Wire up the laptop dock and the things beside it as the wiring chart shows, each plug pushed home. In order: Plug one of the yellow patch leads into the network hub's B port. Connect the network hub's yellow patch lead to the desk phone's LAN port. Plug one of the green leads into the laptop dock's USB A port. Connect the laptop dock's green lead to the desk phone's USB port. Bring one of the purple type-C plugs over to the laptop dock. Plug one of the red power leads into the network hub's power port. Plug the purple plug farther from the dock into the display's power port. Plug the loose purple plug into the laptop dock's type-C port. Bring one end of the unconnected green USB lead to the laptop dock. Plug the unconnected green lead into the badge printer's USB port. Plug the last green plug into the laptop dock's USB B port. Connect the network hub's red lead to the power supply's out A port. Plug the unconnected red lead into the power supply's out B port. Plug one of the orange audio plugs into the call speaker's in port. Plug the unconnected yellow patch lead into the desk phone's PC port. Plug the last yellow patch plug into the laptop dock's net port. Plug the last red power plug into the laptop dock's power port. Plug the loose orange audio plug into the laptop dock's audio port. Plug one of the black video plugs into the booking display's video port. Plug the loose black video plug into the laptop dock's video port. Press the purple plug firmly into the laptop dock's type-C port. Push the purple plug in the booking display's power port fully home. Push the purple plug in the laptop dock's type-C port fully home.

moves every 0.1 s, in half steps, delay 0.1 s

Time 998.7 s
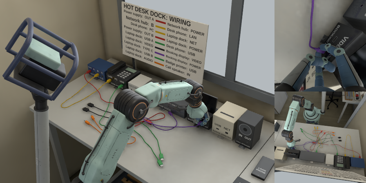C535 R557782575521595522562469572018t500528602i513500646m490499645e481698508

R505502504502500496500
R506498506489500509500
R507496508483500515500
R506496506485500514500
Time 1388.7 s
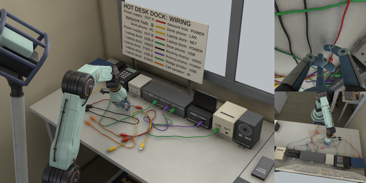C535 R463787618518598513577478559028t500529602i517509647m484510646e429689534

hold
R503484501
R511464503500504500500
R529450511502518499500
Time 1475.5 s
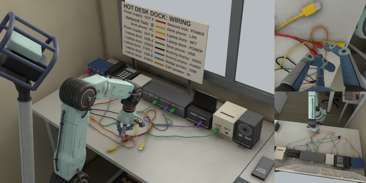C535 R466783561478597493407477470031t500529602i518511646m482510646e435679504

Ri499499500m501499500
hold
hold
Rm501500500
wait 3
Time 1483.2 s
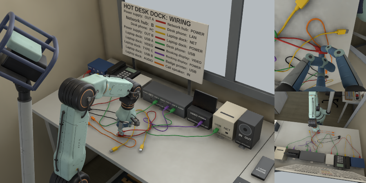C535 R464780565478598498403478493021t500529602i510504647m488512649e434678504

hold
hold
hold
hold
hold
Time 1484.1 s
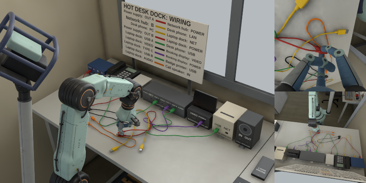C535 R464781565478597499403478493021t500529602i510504647m488512649e434678504

R503504521500510500500
R502504524501512502500
R501506525500512500500
R500506528500514500500
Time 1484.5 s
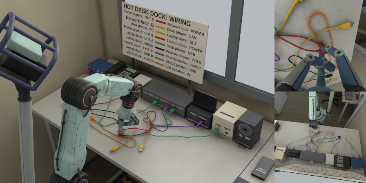C535 R465781570478597500403478501021t500528602i510504647m488512649e436679506

R501506530500518500500
R503508529500522500500
R503510529500524500500
R500512528502524499500
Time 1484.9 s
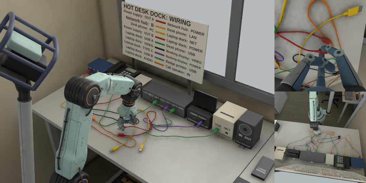C535 R465783577478598503404478515022t500529602i510504647m488512649e438681510

R500516523502520499500
R500516516501516502500
R500516512501512502500
R500516507502508499500
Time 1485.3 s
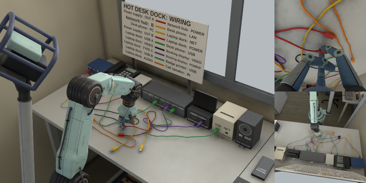C535 R465786581478597506407477529021t500528602i510504647m488512649e439683513

R498510504
hold
R500500500
hold
hold
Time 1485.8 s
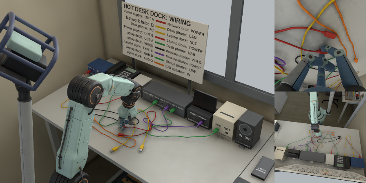C535 R465788582479598507407478531022t500529602i510504647m488512649e440683514

hold
Ri502501500m515496493
Ri511507499m494503500
Rm490505500
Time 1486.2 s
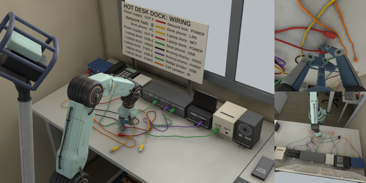C535 R465788582479598507407478531023t500528602i514504648m490512648e440683514

Ri509510498m484507502
Ri505505499m493502500
Ri501501501m499497499
Ri498498501m503495498
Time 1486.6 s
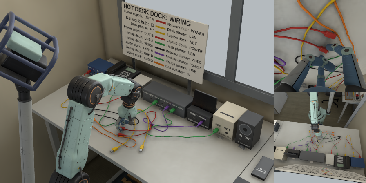C535 R465788582479598507407478531039t500529602i523513646m478517649e440683514

Ri497498501m502496498
hold
hold
R501500497498504501500
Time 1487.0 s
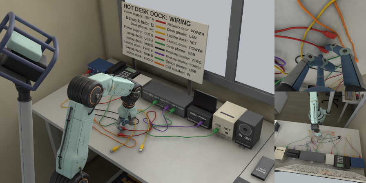C535 R465788582479598507407478531034t500529602i520512647m481512647e440683514

R500500496498508501500
R500498496500510500500
R501496495500510500500
R501498495500510500500
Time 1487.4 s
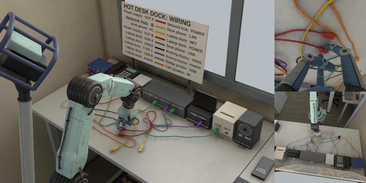C535 R465788581479597508410478536033t500528602i520511647m481512647e439683513

R500498496500508500500
R498498497500506500500
R499500498
hold
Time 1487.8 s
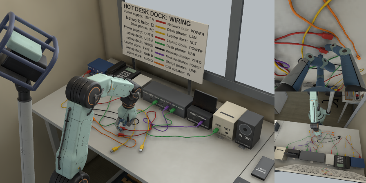C535 R465788580480597509412478541033t500529602i520511647m481512647e439682511

hold
Ri496498500m503498500
hold
hold
hold
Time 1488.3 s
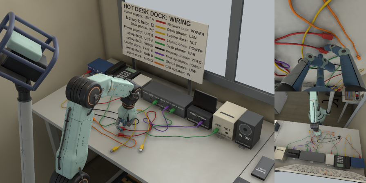C535 R465788580480597509412478541030t500528602i518510647m482511647e439682511

hold
hold
hold
hold
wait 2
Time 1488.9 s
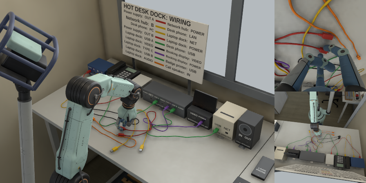C535 R465788580480597509412478541028t500529602i516509647m484510647e439682511

hold
R500502500
R500504500500498500500
R500508500
R500510500
R500508500
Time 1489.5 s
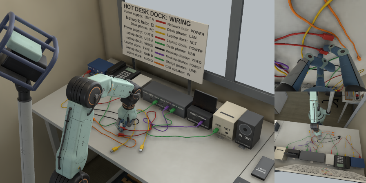C535 R465789580479597509411478541028t500528602i516509647m484510647e439682512

R500508500
R500500500i501500500m500499500
Ri501501500
hold
hold
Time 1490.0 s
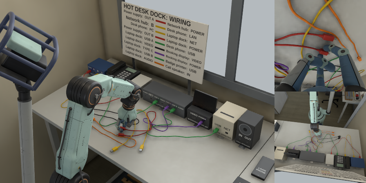C535 R465789580479597509411478541029t500529602i517510647m483509647e439682512

hold
Ri499499500
hold
R500498500
hold
R501498502
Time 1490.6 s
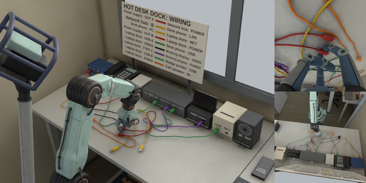C535 R465789580480597509411478541028t500529602i516509646m484509647e439682512

hold
R500500500
hold
Ri492496500m508496500
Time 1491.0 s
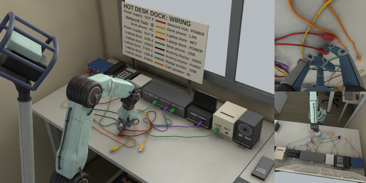C535 R465789580480597509411478541028t500528602i516509646m484509647e439682512

hold
hold
Ri492496498m508496498
Ri489494497m512494496
Ri486493495m515493494
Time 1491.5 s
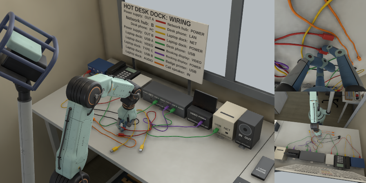C535 R465789580480597509411478540022t500529602i512507648m487507648e439682512

Ri483493492m518493491
Ri481494490m520495489
Ri479497488m522497488
hold
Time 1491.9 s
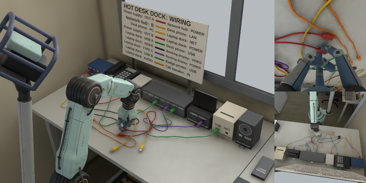C535 R465789581479597509411478541019t500528602i512503648m488503648e439682512

hold
hold
R493494504500502500500
R487486510
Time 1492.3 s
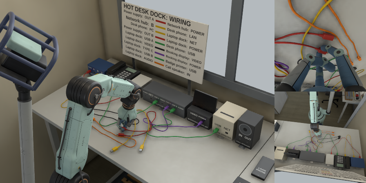C535 R465789581479597509411478541019t500529602i512503648m489503648e439682512

R484482516501504502500
R482482520501504502500
R482484524500506500500
R483484531500508500500
